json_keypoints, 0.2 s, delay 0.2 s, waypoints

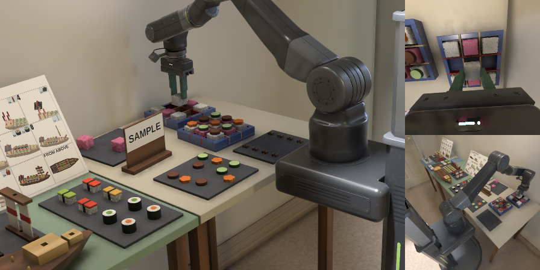R 744 -127 85, 0 0 -100, 100 -7 0, 37. Base. Camera -762 1358 800, 64 -67 -38, -74 -67 -6
{"arm": {"points": [743.4, -127.4, 205.4, 715.1, -124.9, 85.3, 772.3, -128.9, 85.4]}, "base": [0.0, 0.0, 0.000]}

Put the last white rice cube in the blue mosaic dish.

{"arm": {"points": [742.9, -126.1, 205.8, 716.2, -123.9, 85.7, 770.4, -128.2, 85.9]}, "base": [0.0, 0.1, 0.000]}
